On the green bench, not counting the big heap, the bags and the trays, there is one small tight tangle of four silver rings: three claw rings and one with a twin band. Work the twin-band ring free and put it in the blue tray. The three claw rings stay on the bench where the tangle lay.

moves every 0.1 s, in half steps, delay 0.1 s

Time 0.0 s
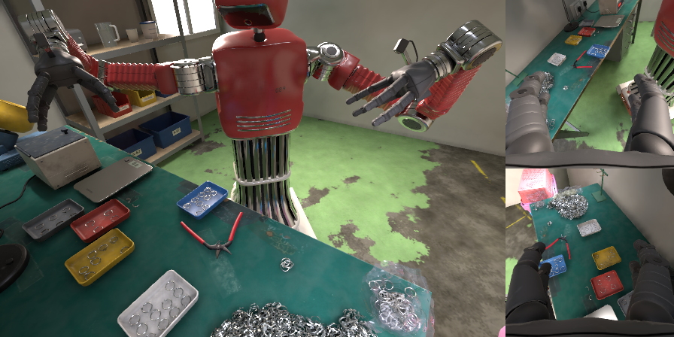C536 R400547383542562434415501447126t518426647i518574647m482574647r482426647e356554488 L560560392414550492508529595126t518574647i518426647m482426647r482574647e631590448

R499498502 L499498502
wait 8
R504500499499498502500
R530514487502488509500t500504500i500496500m500496500r500504500
R556528476502476515500t500507500i500493500m500493500r500507500
R571538467503470519500t500510500i500490500m500490500r500510500
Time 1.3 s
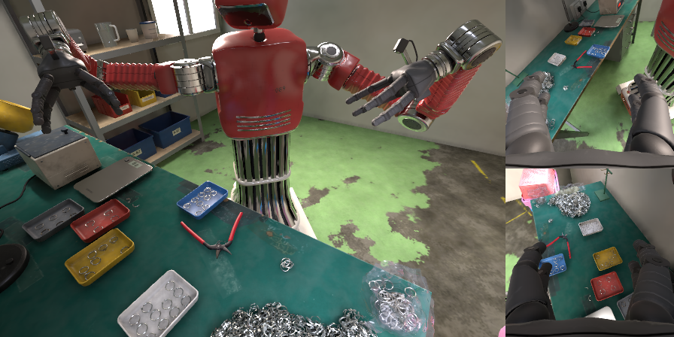C536 R405549381543564437418498442126t518429647i518571647m482571647r482429647e355554486 L560559392414550492508529595126t518574647i518426647m482426647r482574647e631590448

R573538468503468519500t500510500i500490500m500490500r500510500
R573538468503468519500t500509500i500490500m500490500r500510500
R571536467503470519500t500506500i500490500m500490500r500510500
R570536469503470519500t500505500i500489500m500489500r500511500
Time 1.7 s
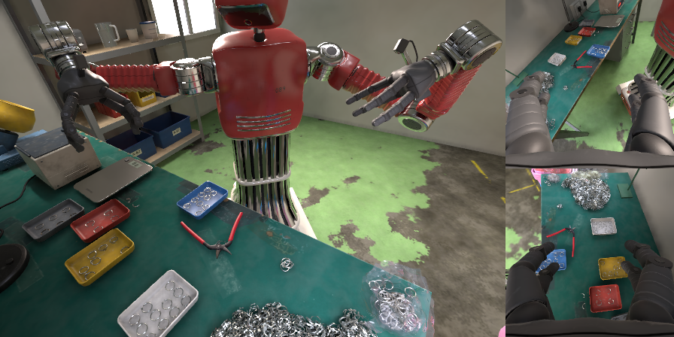C536 R420558374546572449435489425102t518441647i518559647m482559647r482441647e354552469 L560560392414550492508529596126t518574647i518426647m482426647r482574647e631590448

R573536468503468519500t500505500i500489500m500489500r500511500
R573536466503468519500t500507499i500489498m500489498r500511498
R573536468503470519500t500508500i500489494m500489494r500511494
R575536468503470519500t500508500i500489490m500489490r500511490
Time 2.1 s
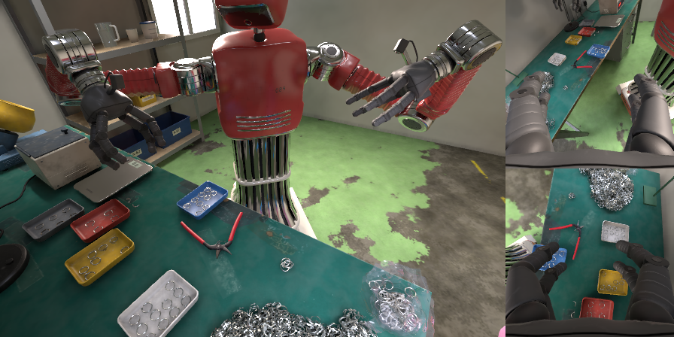C536 R435567367546580462456483412081t518449647i518545646m482545646r482455646e357552447 L560560392414550492508529596126t518574647i518426647m482426647r482574647e631590448

R575538468503470519500t500508497i500490486m500490486r500510486e544508398
R573536468501470519500t500509494i500490489m500490489r500510489
R575534466501468519500t500509491i500490494m500490494r500510494 L499496502
R575536466503468519500t500509488i500491498m500491498r500509498
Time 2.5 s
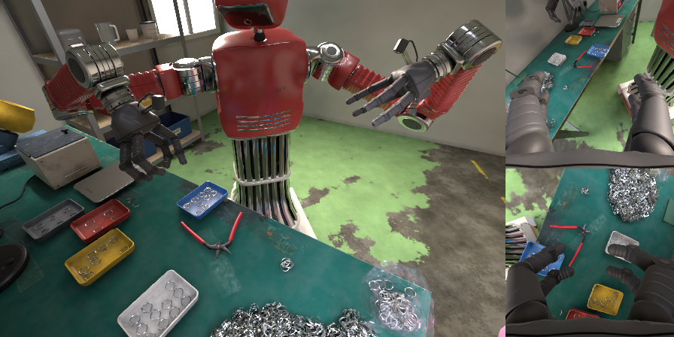C536 R451575360541587474480480404055t518460642i518531632m482531632r482469632e366554425 L560559392414550492508529595126t518574647i518426647m482426647r482574647e631590448

R573536466503470519500t500509489i500497499m500497499r500503499
R575536468503470519500t500509493i500497499m500497499r500503499
R575538466501470519500t500507498i500498500m500498500r500502500
R573538466501470519500t500506500e582498433
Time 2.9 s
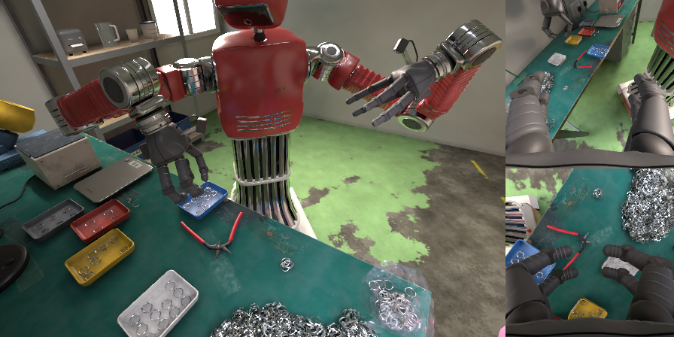C536 R467584353532594485505483402038t518471631i518525630m482525630r482475630e382557406 L560559392414550492508529596126t518574647i518426647m482426647r482574647e631590448

R575540468501470521500t500496503i500495499m500495499r500505499
R575538468501470521500t500502500i500499500m500499500r500501500
R575540468503468519500m500501500r500499500
R573542468503470519500i500502500
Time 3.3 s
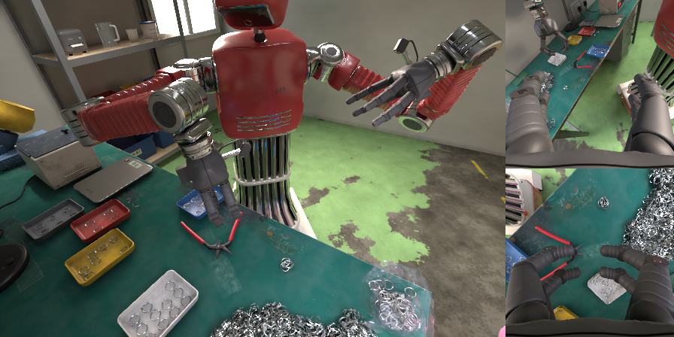C536 R483593345520598493530487405033t518473632i518522630m482522630r482478630e400557392 L560559392414550492508529596126t518574647i518426647m482426647r482574647e631590448

R573546468501470519500t500502499m500501500r500499500
R572548469501470519500i500501500
R565550472502470517500
R561558475502476515500
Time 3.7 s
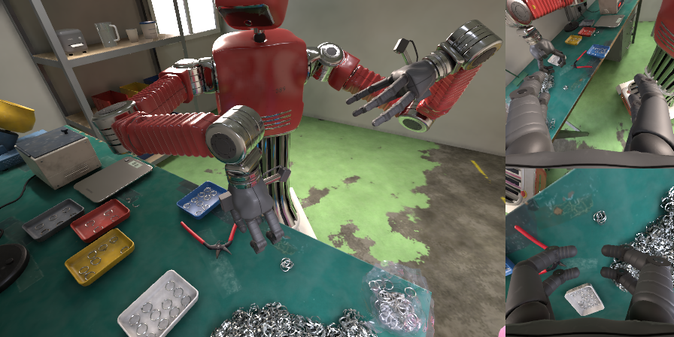C536 R498604338507600499552496415031t518476631i518523630m482523630r482477630e422558383 L560559392414550492508529595126t518574647i518426647m482426647r482574647e631590448

R547566479501484511500
R527576491498490506500
R509580498
R499550502
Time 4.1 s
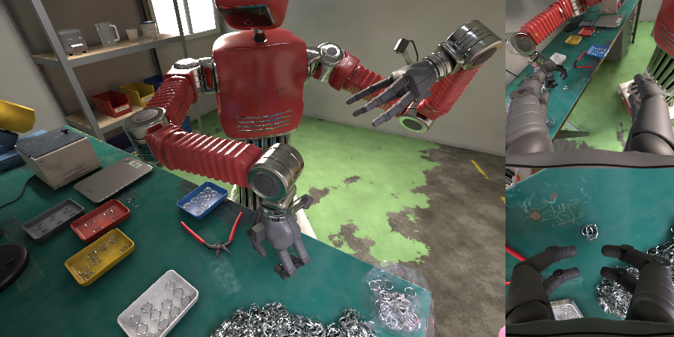C536 R506620335500600501561501421031t518476631i518523630m482523630r482477630e439562381 L560559392414550492508529596126t518574647i518426647m482426647r482574647e631590448

R499514502
R499496502
hold
hold
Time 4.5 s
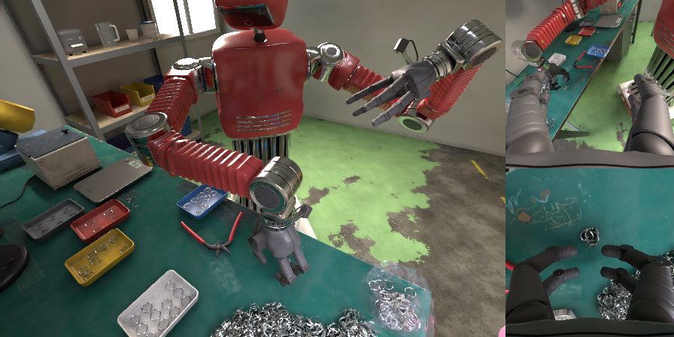C536 R506624335500600500561500421031t518476631i518523630m482523630r482477630e439566382 L560559392414550492508529595126t518574647i518426647m482426647r482574647e631590448

hold
R501494502
R499492502
hold
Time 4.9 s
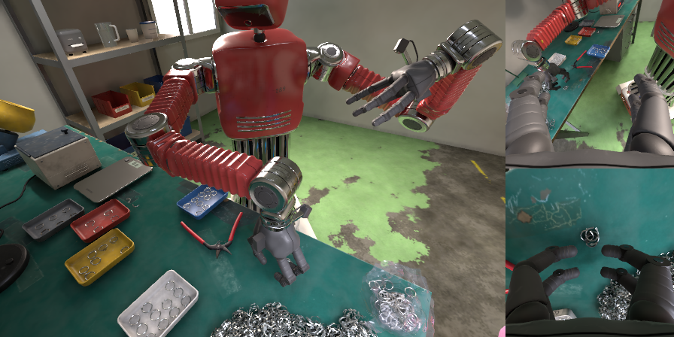C536 R506624335500600500561500421031t518476631i518523630m482523630r482477630e438566382 L560559392414550492508529596126t518574647i518426647m482426647r482574647e631590448

hold
hold
R502506501
R502516499500502500500
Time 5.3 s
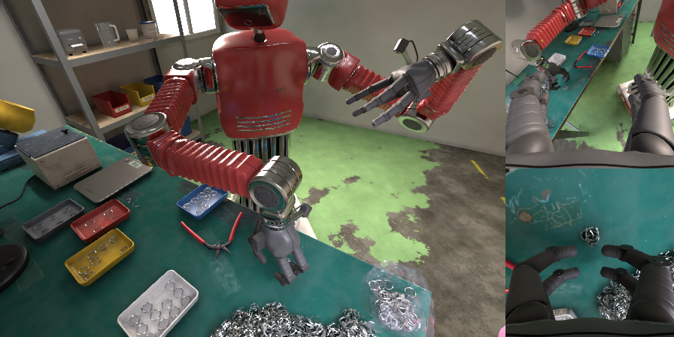C536 R506624335500600500561500421031t518476631i518523630m482523630r482477630e438565382 L560559392414550492508529596126t518574647i518426647m482426647r482574647e631590448

R501522498
R501520498
R500512500
R500502500
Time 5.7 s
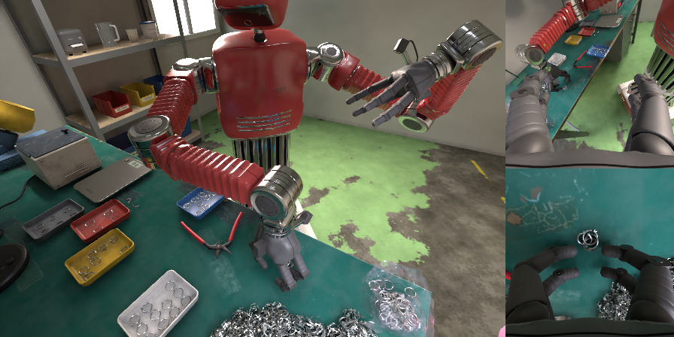C536 R506629334500600500560500420031t518476631i518523630m482523630r482477630e439568382 L560559392414550492508529596126t518574647i518426647m482426647r482574647e631590448

hold
hold
hold
R499500502
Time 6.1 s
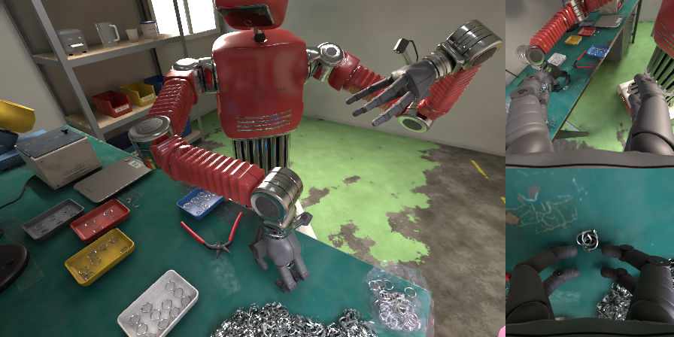C536 R506629334500600500560500420031t518476631i518523630m482523630r482477630e439568382 L560559392414550492508529596126t518574647i518426647m482426647r482574647e631590448

R499502502
R499506502
R499506502
R499506502
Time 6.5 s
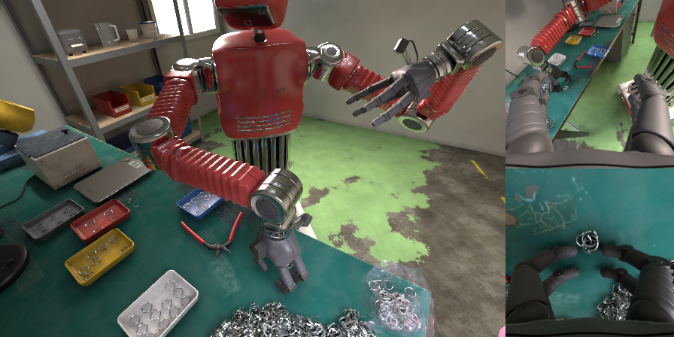C536 R506630334500600500560500420031t518476631i518523630m482523630r482477630e439568382 L560559392414550492508529596126t518574647i518426647m482426647r482574647e631590448

R500504500
R499496502
hold
hold
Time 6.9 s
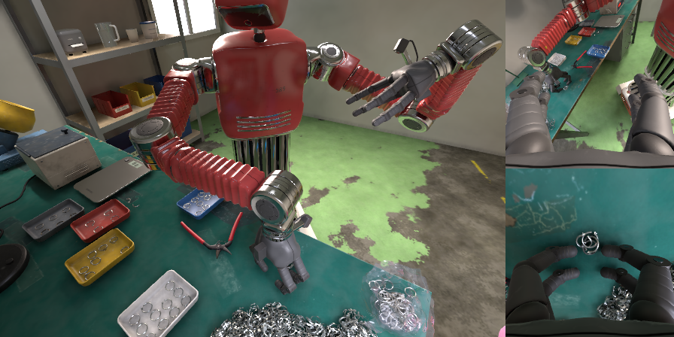C536 R506631334500600500560500420031t518476630i518523630m482523630r482477630e440569382 L560560392414550492508529596126t518574647i518426647m482426647r482574647e631590448

hold
hold
hold
R500498500
